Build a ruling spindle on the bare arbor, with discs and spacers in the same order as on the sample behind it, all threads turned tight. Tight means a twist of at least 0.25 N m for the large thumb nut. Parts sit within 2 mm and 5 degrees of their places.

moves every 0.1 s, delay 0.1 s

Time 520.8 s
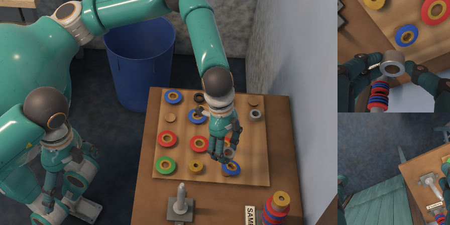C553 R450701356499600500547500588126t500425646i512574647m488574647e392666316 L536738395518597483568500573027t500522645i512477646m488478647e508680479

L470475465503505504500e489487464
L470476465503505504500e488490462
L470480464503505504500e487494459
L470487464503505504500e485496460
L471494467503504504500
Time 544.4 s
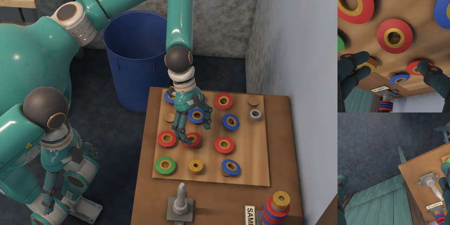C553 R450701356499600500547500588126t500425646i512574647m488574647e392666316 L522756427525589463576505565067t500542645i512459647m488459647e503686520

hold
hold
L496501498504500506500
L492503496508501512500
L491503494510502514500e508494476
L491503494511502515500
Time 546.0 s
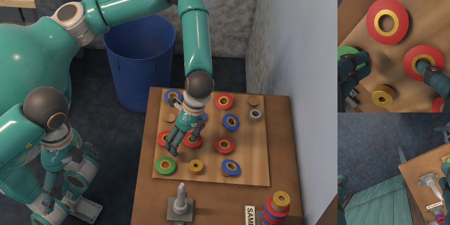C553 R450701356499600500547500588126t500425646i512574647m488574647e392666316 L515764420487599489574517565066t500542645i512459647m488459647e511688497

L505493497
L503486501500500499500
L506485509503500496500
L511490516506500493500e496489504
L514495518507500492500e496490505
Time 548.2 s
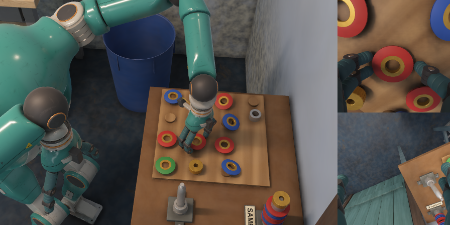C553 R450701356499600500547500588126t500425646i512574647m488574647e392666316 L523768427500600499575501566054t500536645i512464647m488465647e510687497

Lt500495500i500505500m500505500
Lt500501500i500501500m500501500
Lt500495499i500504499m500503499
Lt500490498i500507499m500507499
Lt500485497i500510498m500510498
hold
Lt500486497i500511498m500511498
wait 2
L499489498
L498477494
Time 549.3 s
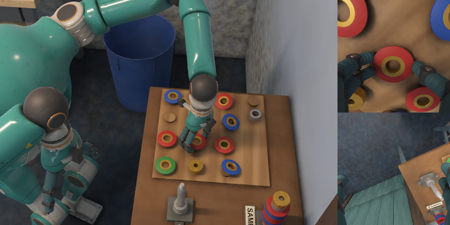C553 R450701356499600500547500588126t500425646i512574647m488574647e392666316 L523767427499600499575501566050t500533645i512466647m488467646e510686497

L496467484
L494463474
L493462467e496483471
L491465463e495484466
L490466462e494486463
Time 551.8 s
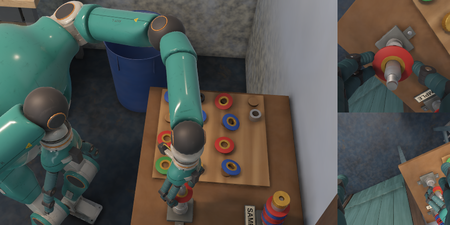C553 R450701356499600500547500588126t500425646i512574647m488574647e392666316 L510750374498600499575502566050t500533645i512466647m488467646e500685447

L500526500
L500519500
L500510500
hold
L500500500
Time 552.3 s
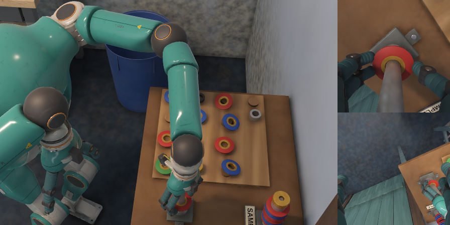C553 R450701356499600500547500588126t500425646i512574647m488574647e392666316 L511758374498600499575502566050t500534645i512466647m488467646e501689447

hold
Lt500490498i500508499m500508499
Lt500496500i500503500m500503500
L500498500t500501500i500499500m500499500
L500496500t500502500i500498500m500498500
L500493500t500503500i500497500m500497500
L500483500t500504500i500496500m500496500
L500471500t500506500i500495500m500494500
L500459500
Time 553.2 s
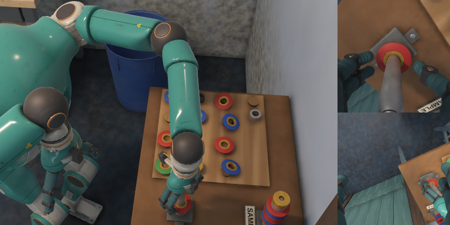C553 R450701356499600500547500588126t500425646i512574647m488574647e392666316 L511753374498600499575502566058t500538646i512462647m488463647e500685447

L500453501e491477500
L502453508e493475506
L503459518
L506477532
L507498544
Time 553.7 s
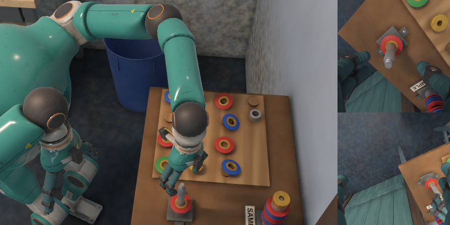C553 R450701356499600500547500588126t500425646i512574647m488574647e392666316 L511730379498600499575502566065t500542646i512459647m488459647e499674455

L509511549
L508516548
L508518547501500500500
L508519547
L508519546
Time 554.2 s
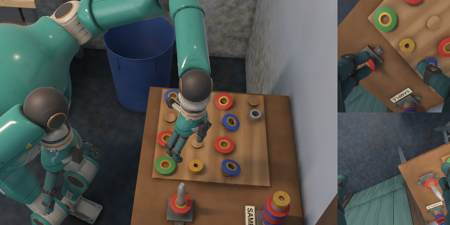C553 R450701356499600500547500588126t500425646i512574647m488574647e392666316 L516737405499600499575502566065t500542646i512459647m488459647e506675481

L508519547
L507519546
L508519547e497507541
L508519547e494506541
L508518546
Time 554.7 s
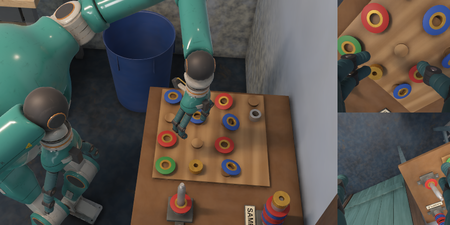C553 R450701356499600500547500588126t500425646i512574647m488574647e392666316 L520747430499600499575501566065t500542646i512459647m488459647e506679505

L507518544500501500500
L507517540
L505513531
L503509521
L502504510
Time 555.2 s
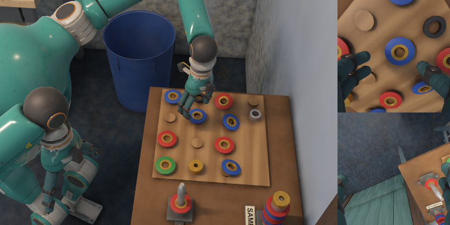C553 R450701356499600500547500588126t500425646i512574647m488574647e392666316 L523756451499600499576502565065t500542646i512459647m488459647e501684522

hold
hold
L502512497
L504524494500499499500
L504527496
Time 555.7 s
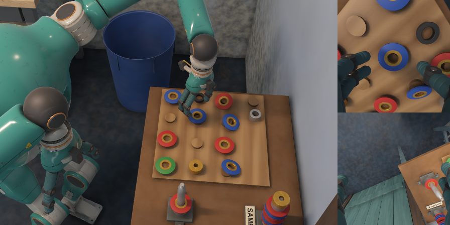C553 R450701356499600500547500588126t500425646i512574647m488574647e392666316 L524760452499600499576501565065t500542646i512459647m488459647e503685520

L502522498
L500513500500500500500
L499505500
hold
hold
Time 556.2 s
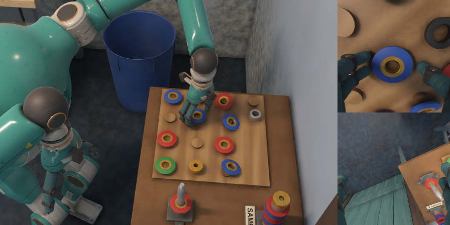C553 R450701356499600500547500588126t500425646i512574647m488574647e392666316 L525768451499600500575501566065t500542646i512459647m488459647e504688519

Lt500496500i500504500m500504500
Lt500495500i500505500m500505500
Lt500495500i500505500m500505500
Lt500495500i500505500m500505500
Lt500495500i500505500m500505500
Lt500495500i500505500m500505500
Lt500500499i500501500m500500499
Lt500495499i500504499m500504499
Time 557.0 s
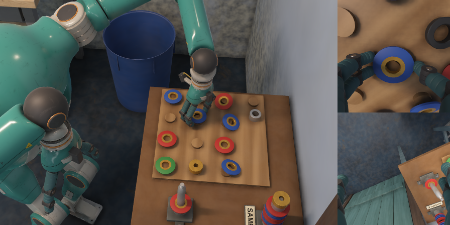C553 R450701356499600500547500588126t500425646i512574647m488574647e392666316 L525768451499600500575501566052t500535646i512467647m488466647e504688519

Lt500489498i500507499m500508499
Lt500485497i500510498m500511499
Li500510498
Lt500486497i500511498m500512498
hold
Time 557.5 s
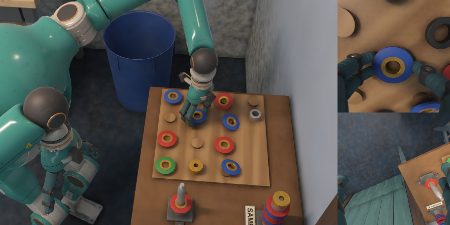C553 R450701356499600500547500588126t500425646i512574647m488574647e392666316 L525768451499600500575501566050t500534645i512467647m488466647e504688519

hold
L500489499e498493499
L500477498
L498467490
L496463481
L495466469
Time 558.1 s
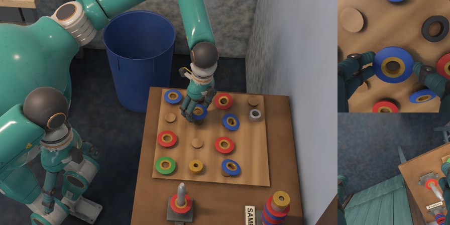C553 R450701356499600500547500588126t500425646i512574647m488574647e392666316 L524757448500600499575501566050t500534645i512468647m488466647e503683517

L493474460
L491480456e507486460
L491482454
L491483454
L491483454
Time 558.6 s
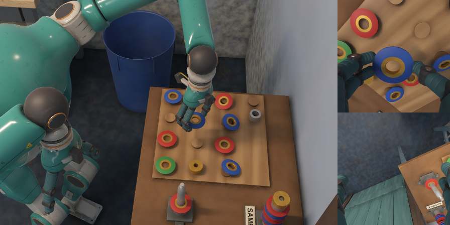C553 R450701356499600500547500588126t500425646i512574647m488574647e392666316 L520744426499600500575501566050t500534645i512468647m488466647e507677496

L492482454
L492482455
L491483455
L491483454
L491486453
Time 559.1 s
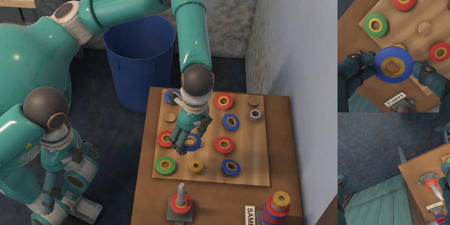C553 R450701356499600500547500588126t500425646i512574647m488574647e392666316 L515735401499600500575501566050t500534645i512468647m488466647e505674472

L491490453499500500500e486498454
L491497455
L492503460
L495507471
L497506482
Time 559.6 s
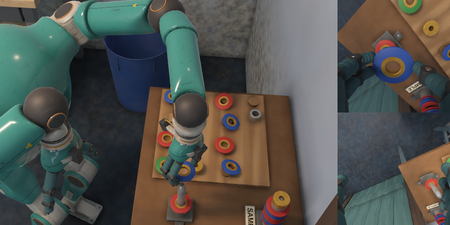C553 R450701356499600500547500588126t500425646i512574647m488574647e392666316 L511732377499600499575502566050t500534645i512468647m488466647e498676450

L499503492
hold
L500500500
hold
L500501500
L500504500
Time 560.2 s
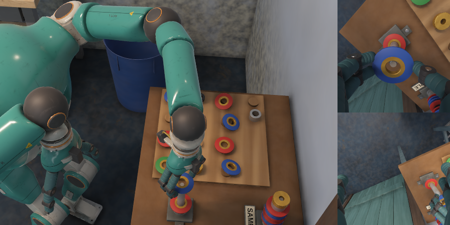C553 R450701356499600500547500588126t500425646i512574647m488574647e392666316 L510734374499600499575502566050t500534645i512468647m488466647e497677448

L500508500
L501513500
L501518500500501501500
L500525500
L500531500
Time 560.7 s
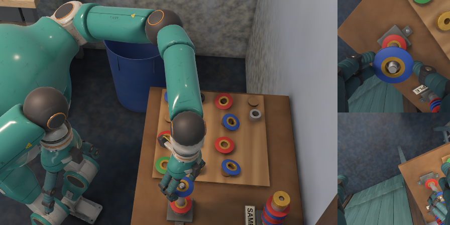C553 R450701356499600500547500588126t500425646i512574647m488574647e392666316 L510742374498600499576502565050t500534645i512468647m488466647e499681448

L500533500
L500532500
L499526500
L500519500
L500510500
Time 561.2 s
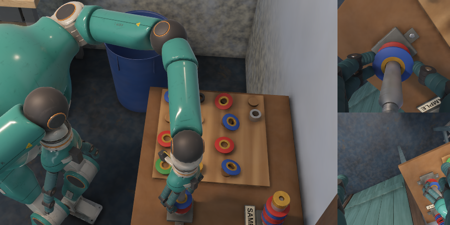C553 R450701356499600500547500588126t500425646i512574647m488574647e392666316 L510757374498600499576502565050t500534645i512468647m488466647e501688447

hold
hold
Lt500490498i500508498m500509498
L500498500t500496500i500503500m500503500
L500496500t500501500i500499500m500499500
L500493500t500502500i500498500m500498500
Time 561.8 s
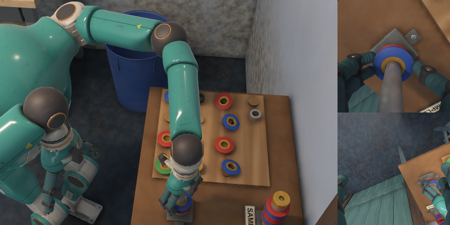C553 R450701356499600500547500588126t500425646i512574647m488574647e392666316 L510758374498600499576502565052t500535646i512467647m488466647e501688447

L500483500t500503500i500497500m500497500
L501471500t500504500i500496500m500496500
L501460501t500506500i500493500m500495500
L500456505
L498464520
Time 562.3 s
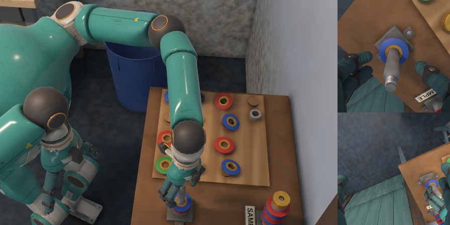C553 R450701356499600500547500588126t500425646i512574647m488574647e392666316 L510741375498600499576502565064t500541646i512460647m488460647e499680449

L498478535i500499500
L498494545
L498506549e511489548
L497511549e509493548
L497511548
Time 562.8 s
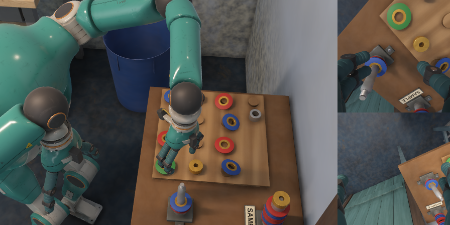C553 R450701356499600500547500588126t500425646i512574647m488574647e392666316 L509738398499600498576502565066t500542646i512459647m488460647e505673473

L497513549501499500500
L497512550
L497511549
L497512549
L497512549
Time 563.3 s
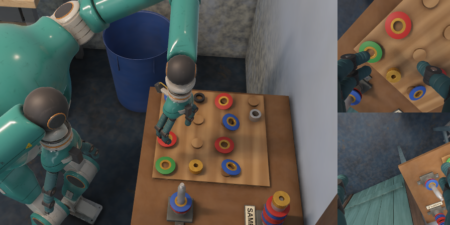C553 R450701356499600500547500588126t500425646i512574647m488574647e392666316 L507746427499600498575502566066t500542646i512459647m488460647e506675499

L497512549
L498512549
L498512549
L497511549
L497511548
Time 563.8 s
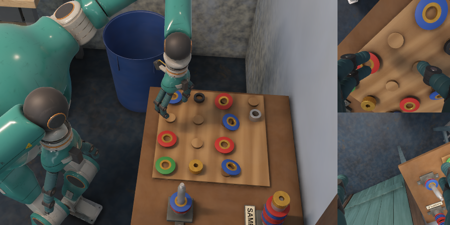C553 R450701356499600500547500588126t500425646i512574647m488574647e392666316 L506752454499600499575501566066t500542646i512459647m488460647e499682525

L497511546500500500500
L498510542
L499508533
L499505522
L499503511
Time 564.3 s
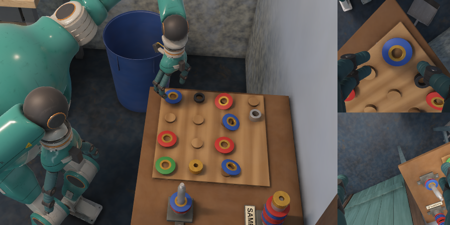C553 R450701356499600500547500588126t500425646i512574647m488574647e392666316 L505756471499600499575502566066t500542646i512459647m488460647e486688543

hold
hold
hold
hold
L503512497
L505524494
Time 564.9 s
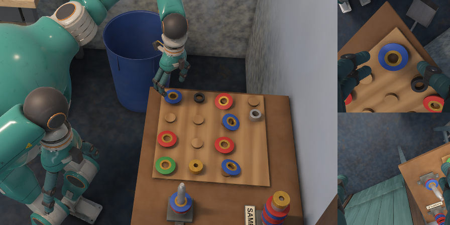C553 R450701356499600500547500588126t500425646i512574647m488574647e392666316 L505757472499600499575501566066t500542646i512459647m488460647e487688543

L503528496
L501523498
L500513500
L500504500
hold
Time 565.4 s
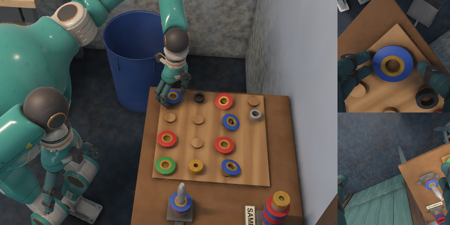C553 R450701356499600500547500588126t500425646i512574647m488574647e392666316 L506768470499600499575501566066t500542646i512459647m488460647e490689540

hold
Lt500495500i500505500m500505500
hold
Lt500495500i500505500m500505500
Lt500495500i500505500m500505500
Lt500495500i500505500m500505500
Lt500495500i500505500m500505500
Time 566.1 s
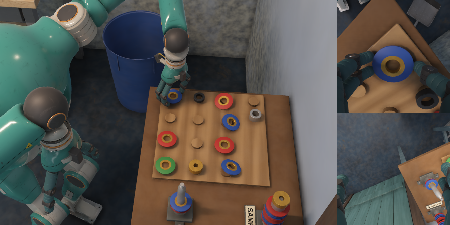C553 R450701356499600500547500588126t500425646i512574647m488574647e392666316 L506768470499600499575501566051t500534646i512466647m488467647e490689540

Lt500498499i500502499m500502499
Lt500493499i500505499m500505499
Lt500487497i500509498m500509498
Lt500485497i500510498m500510498
Li500511498m500511498
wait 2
L500489497
L501479491e502491494
L501474478
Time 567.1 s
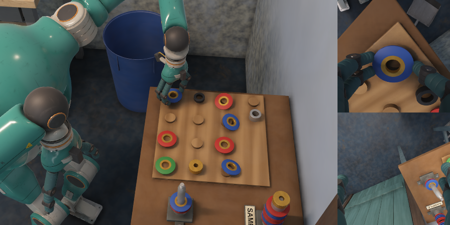C553 R450701356499600500547500588126t500425646i512574647m488574647e392666316 L506764469499600499575501566050t500534645i512467646m488467647e490688539

L502473465
L502477457501500500500
L502481454
L502482452
L502482452e515484454
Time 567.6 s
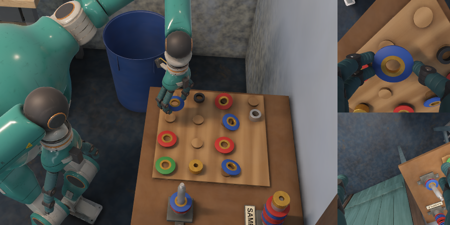C553 R450701356499600500547500588126t500425646i512574647m488574647e392666316 L507751446499600500575501566050t500534645i512467646m488467647e501680519

L502482452
L502482452
L502483453
L503483452
L503482452
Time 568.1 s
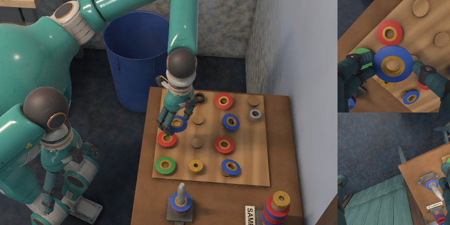C553 R450701356499600500547500588126t500425646i512574647m488574647e392666316 L509741418499600500575501566050t500534645i512467646m488467647e506674494

L502482452e497491455
L502483452
L502483452
L503485451499501500500
L502489452
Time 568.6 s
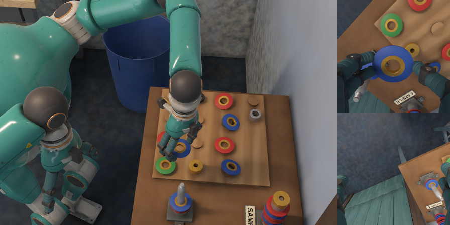C553 R450701356499600500547500588126t500425646i512574647m488574647e392666316 L510732394498600499576502565050t500534645i512467646m488467647e503672468

L502497454
L502503458
L502507469
L502507480
L501503491
